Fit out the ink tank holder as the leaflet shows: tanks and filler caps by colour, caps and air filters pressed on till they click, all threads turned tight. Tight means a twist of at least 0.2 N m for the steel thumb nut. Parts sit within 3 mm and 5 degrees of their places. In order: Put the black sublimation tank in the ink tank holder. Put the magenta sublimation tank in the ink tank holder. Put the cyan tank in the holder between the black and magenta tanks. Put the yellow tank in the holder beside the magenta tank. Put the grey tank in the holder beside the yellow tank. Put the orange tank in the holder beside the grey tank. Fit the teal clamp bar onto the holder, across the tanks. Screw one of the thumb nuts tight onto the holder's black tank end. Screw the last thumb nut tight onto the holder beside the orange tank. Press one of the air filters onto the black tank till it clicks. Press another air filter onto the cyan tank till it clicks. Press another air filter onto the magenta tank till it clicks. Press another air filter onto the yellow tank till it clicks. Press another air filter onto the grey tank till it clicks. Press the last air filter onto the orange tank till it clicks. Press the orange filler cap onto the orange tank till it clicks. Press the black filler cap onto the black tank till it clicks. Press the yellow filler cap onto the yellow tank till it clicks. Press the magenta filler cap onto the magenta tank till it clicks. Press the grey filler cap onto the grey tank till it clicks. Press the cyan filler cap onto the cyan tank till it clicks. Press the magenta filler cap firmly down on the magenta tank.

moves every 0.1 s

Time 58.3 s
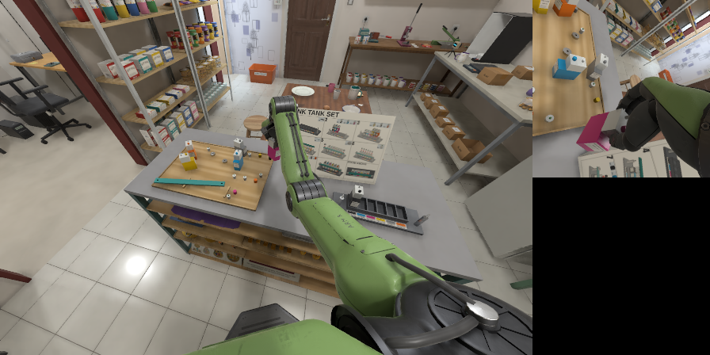C549 R510617403526596509447506585035t515522624i523573625m507573625r490544556e527596315

B500500499
B500500490
Rt502524493i499488497m499489496 B500500473
Rt502522494i499489497m500490497 B500500454
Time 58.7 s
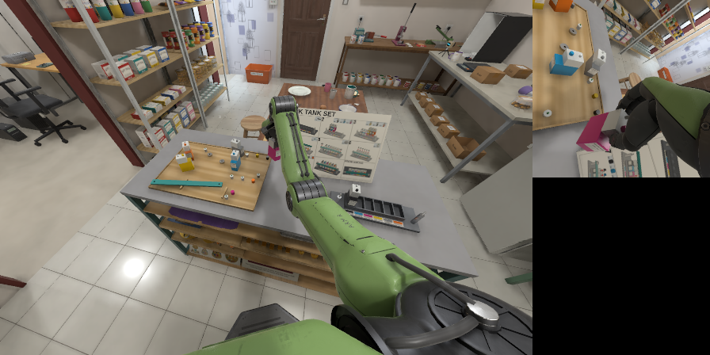C549 R510617403526596509447507585035t515522624i524573626m506573625r490544556e528596315

R503499499t502520495 B500500441
Ri499490498m500491497 B500500437
B500500441
Rt501521494 B500500453
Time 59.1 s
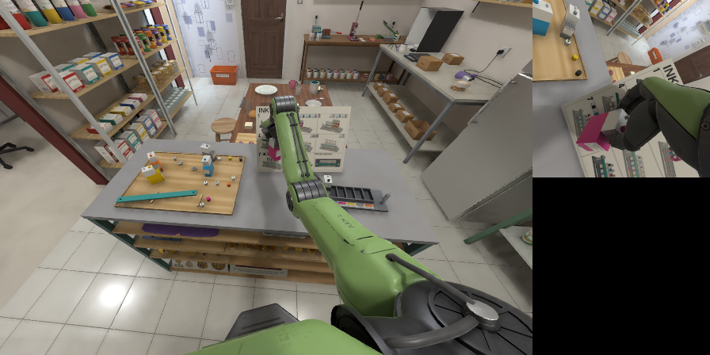C549 R510616403526596509447507585036t516522624i524573625m507573625r490544556e527596315

R498500500 B500500469
R498500500t501522494i499489497m499490497
R498499500t502523494i499488497m499489497
R498499500
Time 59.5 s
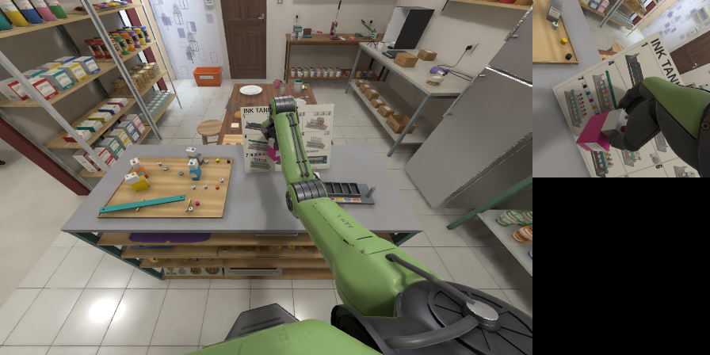C549 R510617403526596509447506585035t515522624i524573625m506573625r490544556e527596315

Rt502524493i498487497m500488496
hold
hold
R517492495500505500500
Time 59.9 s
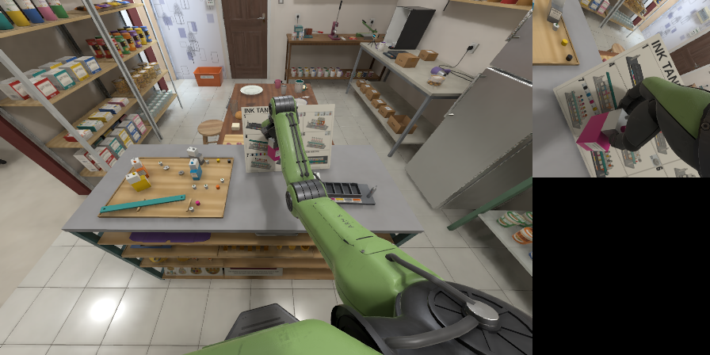C549 R509617403526596509447506585035t516522624i523573625m506573625r490544556e527596315

R534485489500509500500
R547480483501513500500
R552479479502514500500
R554479476503515499500
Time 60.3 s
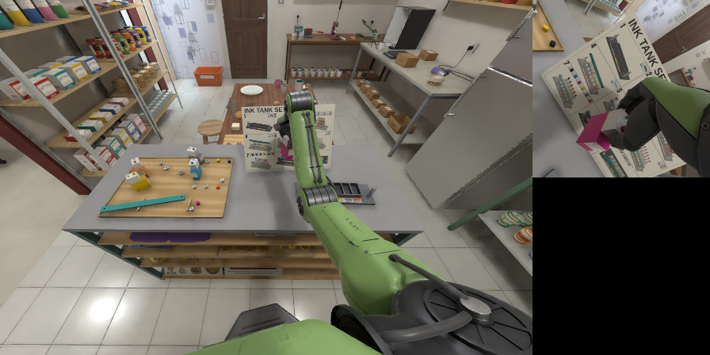C549 R527609397527596506462505592035t516522624i523573625m506573625r490544556e536601313

R555481474503515498500
R555486472503516497500
R555493470503516496500
R553504468502515495500
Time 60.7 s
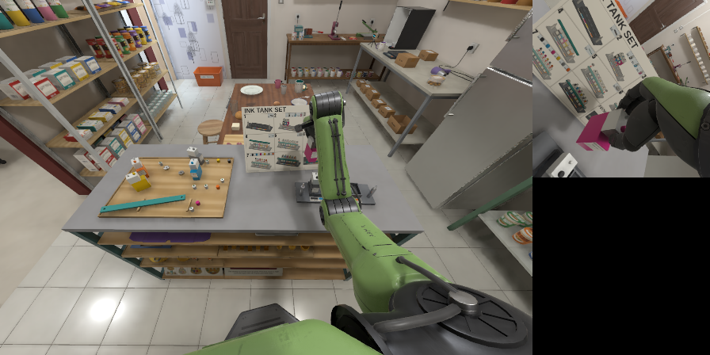C549 R549603385532595505484500599035t516522624i523573625m506573625r490544556e552606308

R550513466501515495500
R546521467501515495500
R539526470501513495500
R523531481
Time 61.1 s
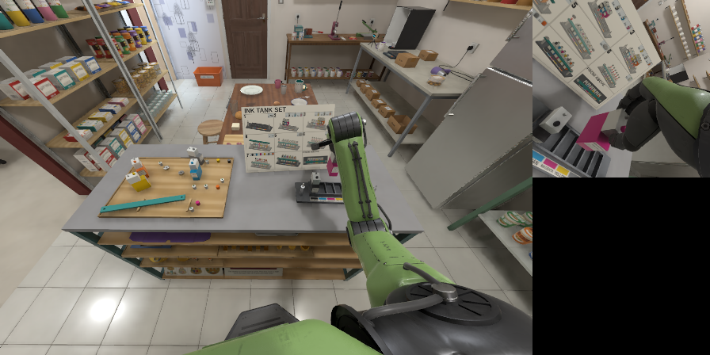C549 R567610373538592501502498600035t516522624i523573625m506573625r490544556e569613296

R509534493500502499500
R501535499500500501500
R500533500
R500527500
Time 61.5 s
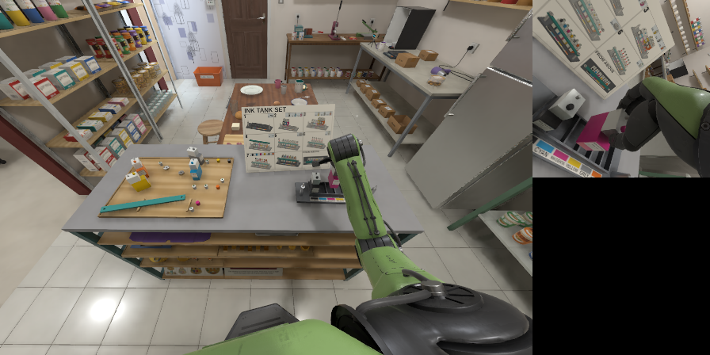C549 R571626369539592499506498600035t516522624i523573625m506573625r490544556e573619287

R501520500500500501500
R500510500
R499503500
hold
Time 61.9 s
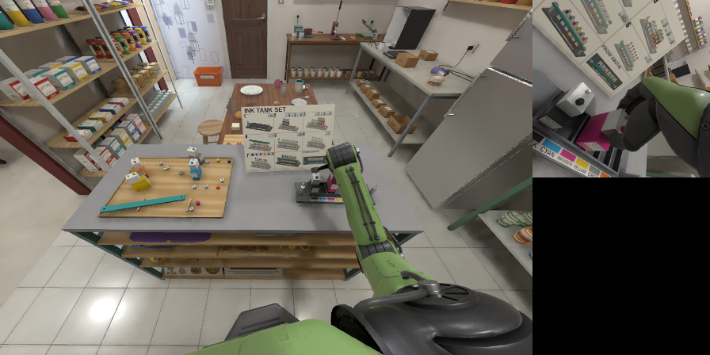C549 R571631370538593499506498600035t516522624i523573625m506573625r490544556e573620284

hold
Rt501525493i499487497m499489497
hold
R499500500500499500500
R498502500499498499500
hold
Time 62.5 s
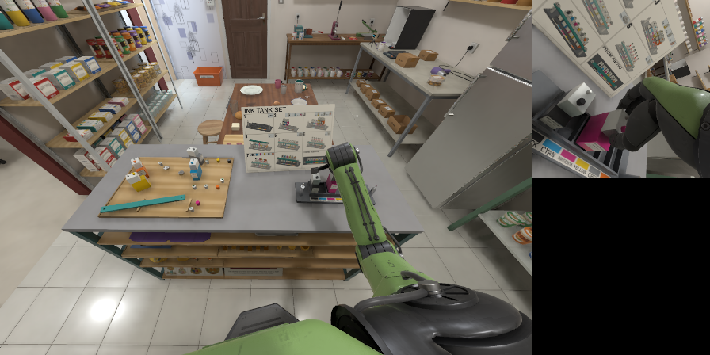C549 R571632370538592499505499600035t515522624i523573625m506573625r490544556e572620284

R499501500t501524493i499488497
R500501500
R500503500
R500504500
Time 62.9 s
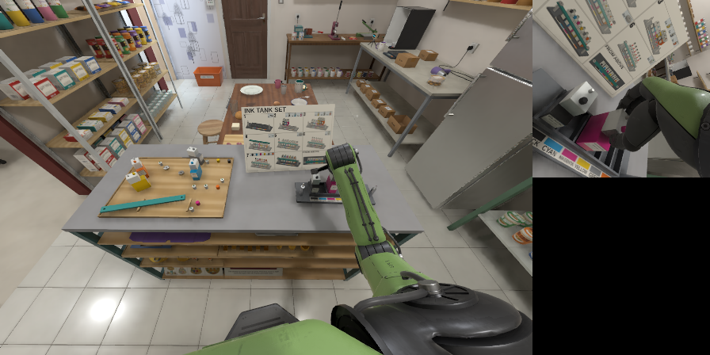C549 R571633370538592499504499600035t515522624i523573625m506573625r490544556e572621284

R499504500
R499503500
R499501500500500500500
hold
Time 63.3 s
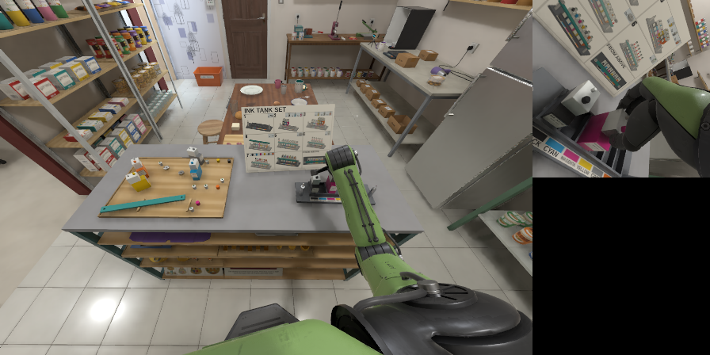C549 R571634370538592499504499600035t515522624i523573625m506573625r490544556e572621283

hold
R500507499500501501500
R500513500t501518495i499491498m500492497
R500511500t500506499i500497500m500497500
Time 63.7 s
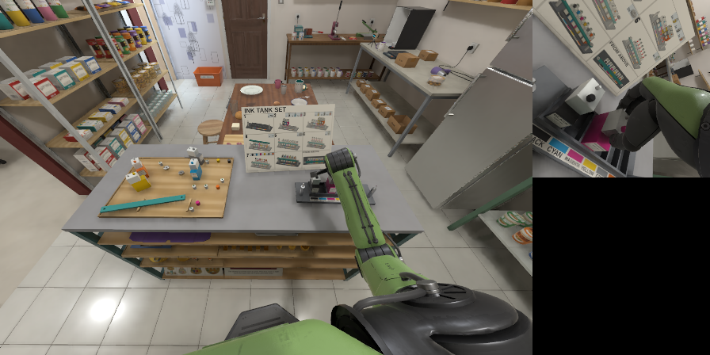C549 R571638370537593499505499600036t515522624i523573625m506573625r490544556e572622282

R500504500t500499500i500501500m500501500
Rt500498500i500502500m500502500
R500500500500500500500t500497500i500503500m500503500
R500500500t500497500i500504500m500504500
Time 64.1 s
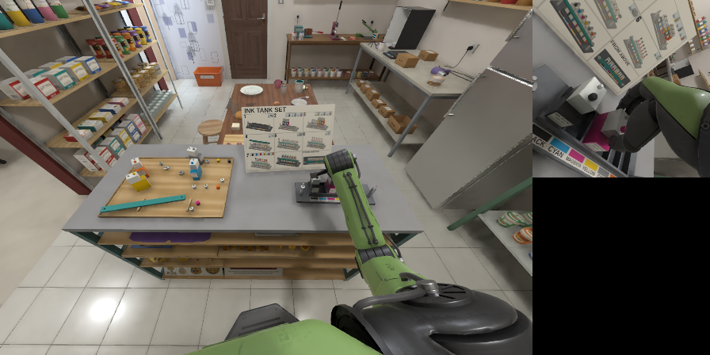C549 R571638370537593499505499600042t515519624i523575625m506576625r490544556e572622282

Rt500494500i500504500m500504500r500498504
Rt500496500r500497506
Rr500497507
Rr500499506
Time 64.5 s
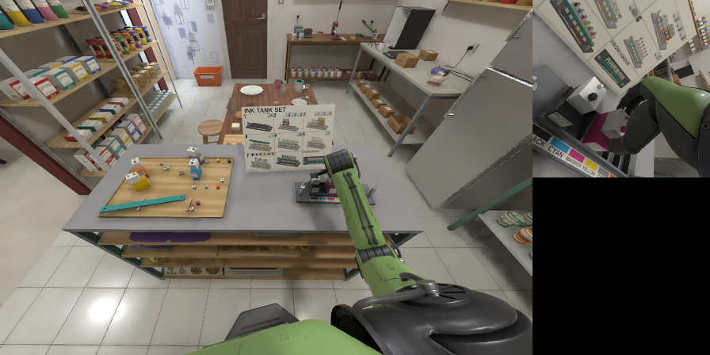C549 R571638370537593499505499600049t515514624i523579625m506579625r490540562e572622282

R500498500
R500490500
R499481500500501499500r500500501
R499477500r500500501
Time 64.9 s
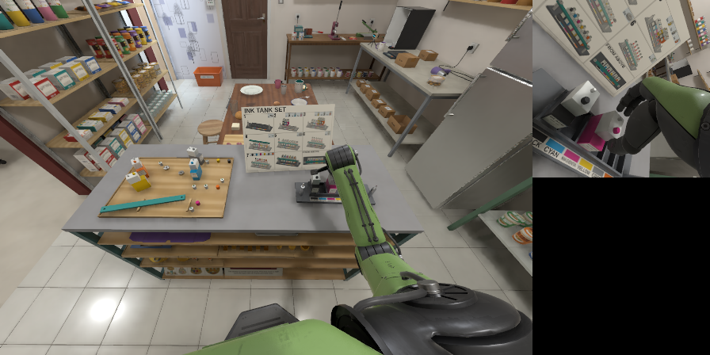C549 R571633370538593499505499600050t515514624i523579625m506579625r490540565e572621283

R503476501500503499500t500496500i500504500m500504500
R520474505500513502500
R539473509501524505500i500504500
R554476510502531506500
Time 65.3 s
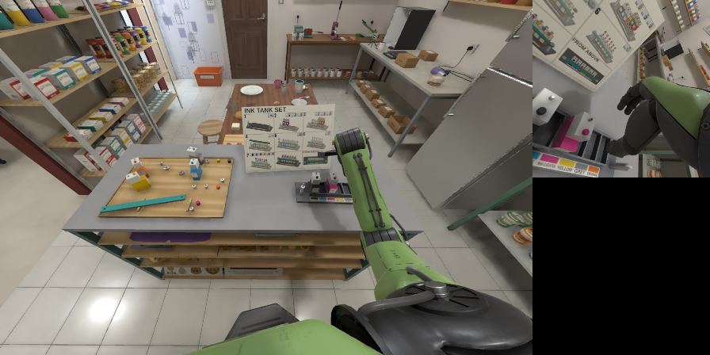C549 R581622372532594491529499596057t515511624i523583625m506583625r490540566e575615291

R560480509502532506500
R557487507503529505500
R547493504504524504500
R528497501503514502500
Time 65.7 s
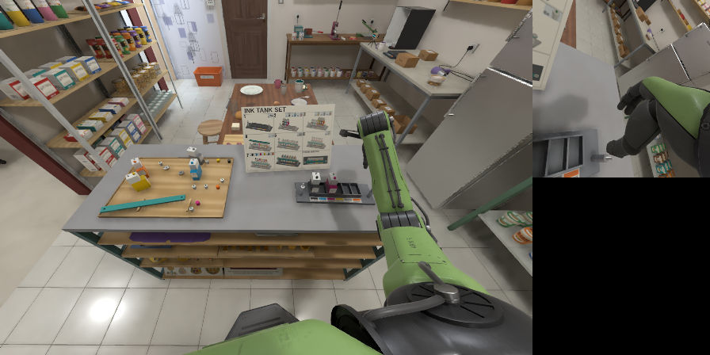C549 R602618375521597485564499577058t515511624i523583625m506583625r490540566e583603296

R511499499501505500500
hold
hold
hold
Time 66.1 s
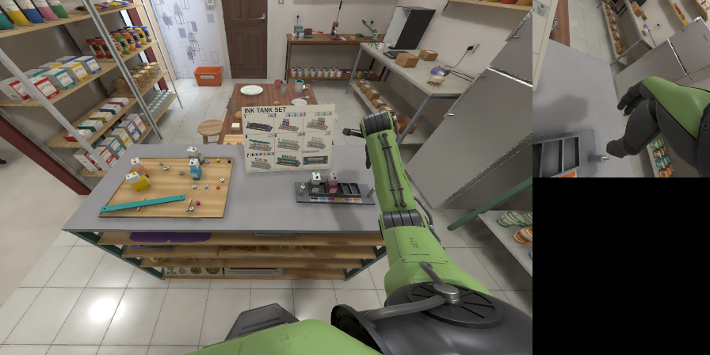C549 R603617374521597485565498576058t515511624i523583625m506583625r490540566e585603297

R500500500 B500500504
B500500513
B500500523
R498499501 B500500533
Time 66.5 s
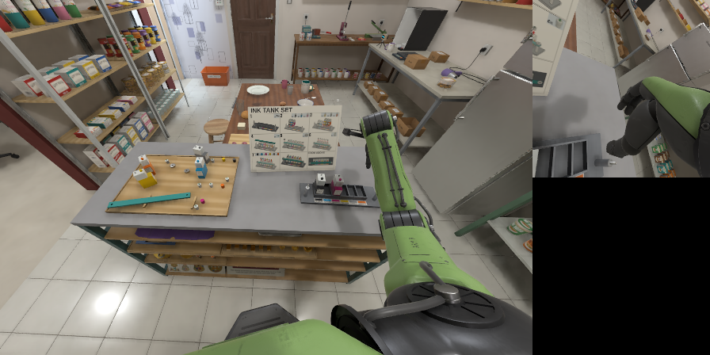C549 R603618375521597485565498576058t515511624i523583625m506583625r490540566e585603296

B500500541
B500500549
R499500500500500500500 B500500557
B500500564
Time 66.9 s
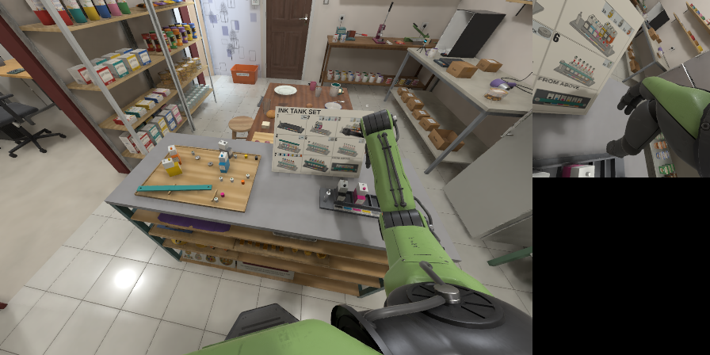C549 R603617375520597485564498576058t515511624i523583625m506583625r490540566e586602295

B500500570
B500500574
R499500500 B500500578
B500500581
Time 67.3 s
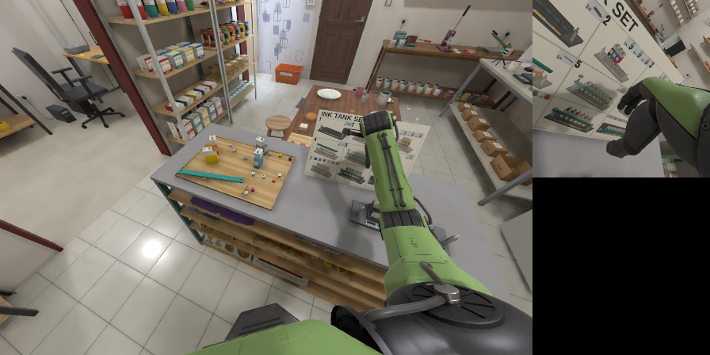C549 R603618375520597485564498576058t515511624i523583625m506583625r490540566e587603294

B500500584
B500500584
R499499500 B500500584
B500500582
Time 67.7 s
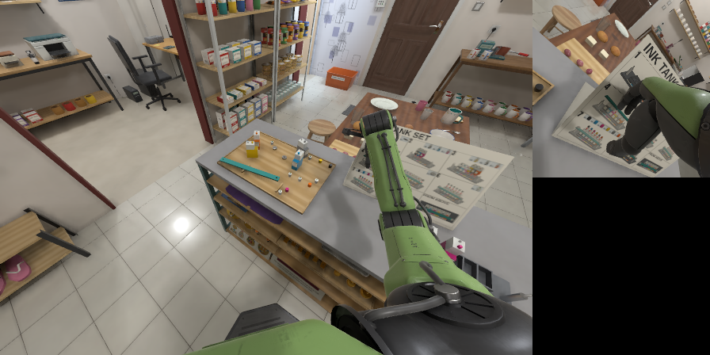C549 R603617375520597485564498576058t515511624i523583625m506583625r490540566e587603294

B500500580
B500500576
B500500572
B500500565
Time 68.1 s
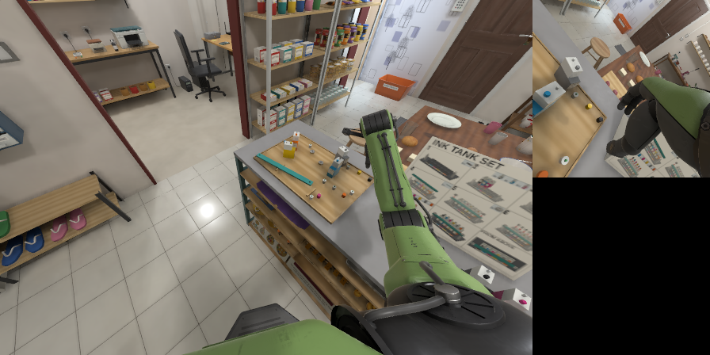C549 R603617375520597485564498577058t515511624i523583625m506583625r490540566e584603297

R500500500 B500500559
B500500552
B500500544
R500500500 B500500535
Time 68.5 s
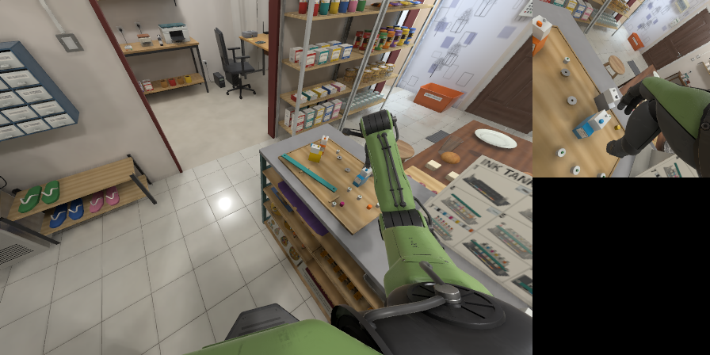C549 R603617375520597485564498576058t515511624i523583625m506583625r490540566e586603295

B500500526
R501500499 B500500516
B500500507
hold
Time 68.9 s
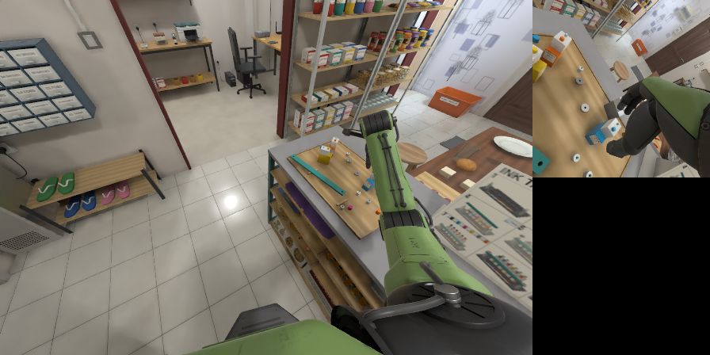C549 R603618374521597485565498576058t515511624i523583625m506583625r490540566e585603296

hold
R511507500501506501500
R522514501502512502500
R531519501503516503500
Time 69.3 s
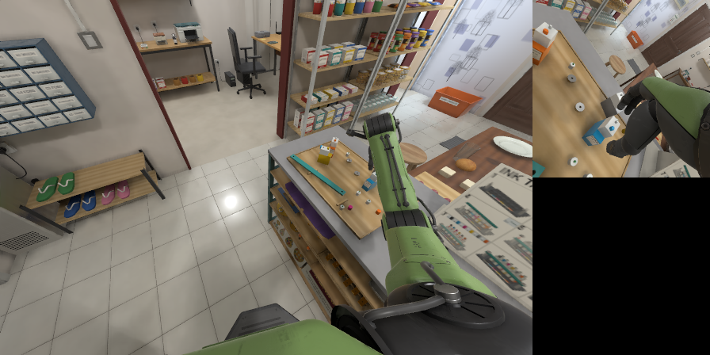C549 R609621375517597484573499569058t515511624i523583625m506583625r490540566e586602296

R533521501504518504500
R528520500504517504500
R520517500504514503500
R511510499503508502500
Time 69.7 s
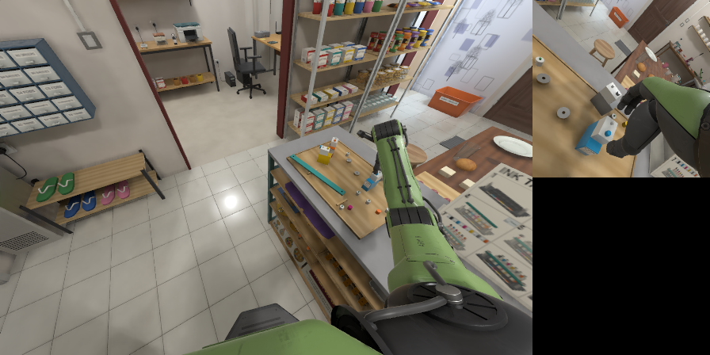C549 R619629375508599487585500552058t515511624i523583625m506583625r490540566e587600297

R503503499
hold
hold
R500510500
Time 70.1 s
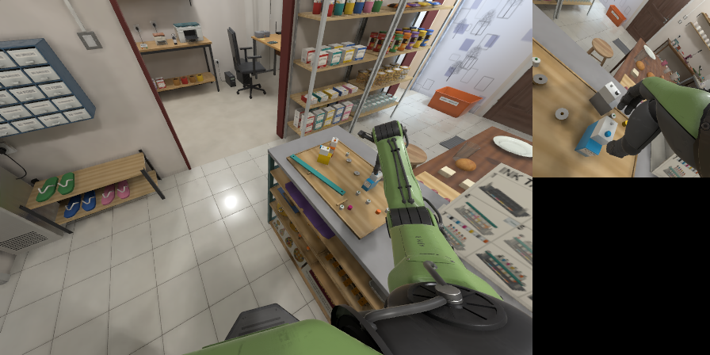C549 R620630375508599488587499550058t515511624i523583625m506583625r490540566e588600297

R500521500
R500525500
R500521500501500501500
R499513500
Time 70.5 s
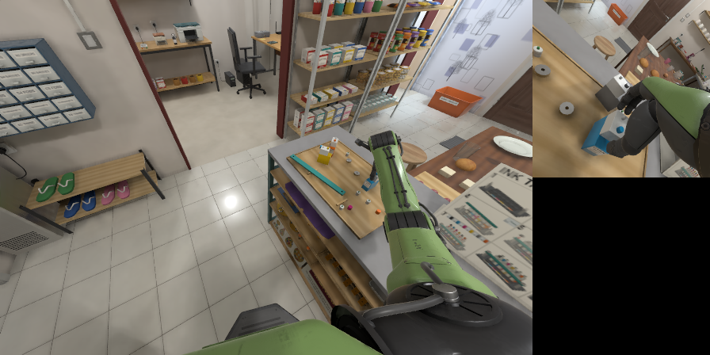C549 R620639375507599488587500550058t515511624i523583625m506583625r490540566e587602295

hold
hold
Rt500505500i500496500m500496500
Rt500513500i500488500m500488500
Ri500488500m500488500
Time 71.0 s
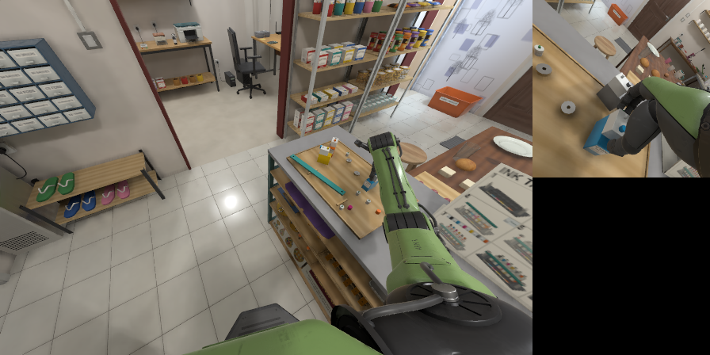C549 R619640375507599488587500550053t515513624i523581625m506581625r490540566e587603295

Rt501503500i500499500m500499500
Rt501514497i499495499m500496498r500500498
Rt503530491i499487497m500488496r500500497
R500497500t504539484i498480495m500481493
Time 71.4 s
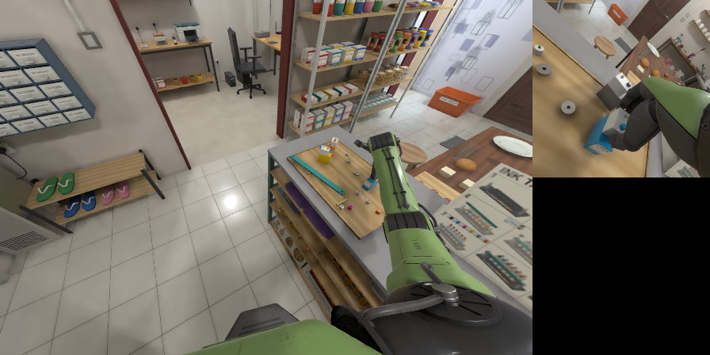C549 R619640375507599488587500550036t515523624i523574625m506574625r490540564e587603295

R500485500500500499500t504537485r500500497
R500474500t504538485i498478494m499478493r500500497
R500478500t504536486m499479493
R499491499499500500500t503533488i498480495m499481494r500500497
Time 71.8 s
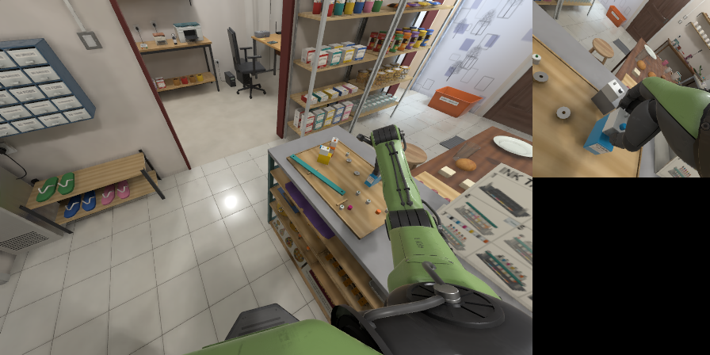C549 R620632375508599488587499550035t515523624i523573625m507573625r490540561e588601296

Rt502529490i499484496m499485495
Rt502524493i499487497m499487496r500501497
R497497501500499500500t501519495i499489498m499489497
R483489503498493500500t501518495i499490498m499490497r500501498
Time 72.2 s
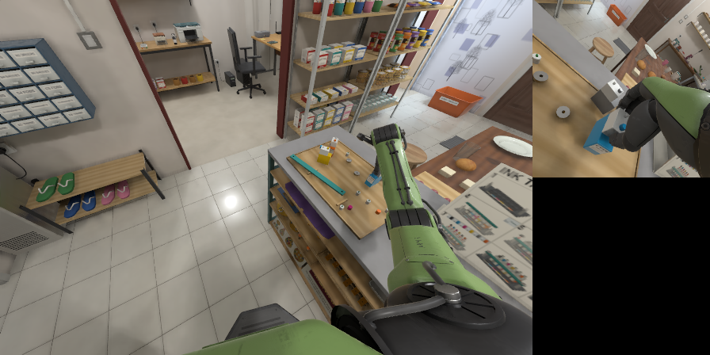C549 R619632375508599487586500550035t515523624i524573625m506573625r490541557e587600296

R466481505496485499500t501517496i499491499m500491498r500501499
R452479507496481500500t501518496r500501499
R446480507497480501500t502522495i499489498m500489497r500501499
R443482507498480501500t502523494
